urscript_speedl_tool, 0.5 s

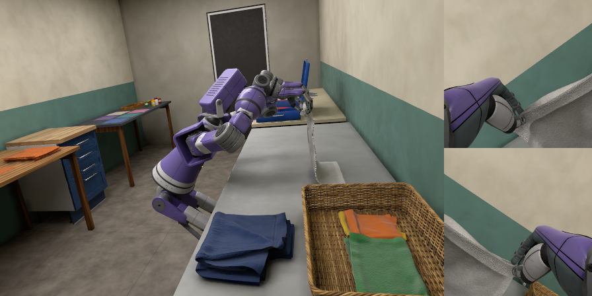R 326 270 1333, 44 90 -5, 88 -44 -19, 3, tips 12 40 123, 22 56 125, 5 59 126, -13 52 122. L 373 269 1554, 44 89 -9, -87 45 18, 0, tips 18 -43 123, 21 -60 126, 4 -55 124, -13 -52 121. Base. Camera 608, -3 28 96, 99 12 0

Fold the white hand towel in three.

speedl(in_tool([-0.001, -0.095, 0.026, 0.06, 0.00, 0.00]), a=5) # right
rq_move(255) # right
set_thumb([0.000, 0.000, 0.000]) # right
set_index([0.000, 0.000, 0.000]) # right
set_middle([0.000, 0.000, 0.000]) # right
set_ring([0.000, 0.000, 0.000]) # right
speedl(in_tool([0.001, 0.097, 0.025, -0.08, -0.01, 0.00]), a=5) # left
rq_move(255) # left
set_thumb([0.000, 0.000, 0.000]) # left
set_index([0.000, 0.000, 0.000]) # left
set_middle([0.000, 0.000, 0.000]) # left
set_ring([0.000, 0.000, 0.000]) # left
set_base([0.000, 0.000, 0.000])
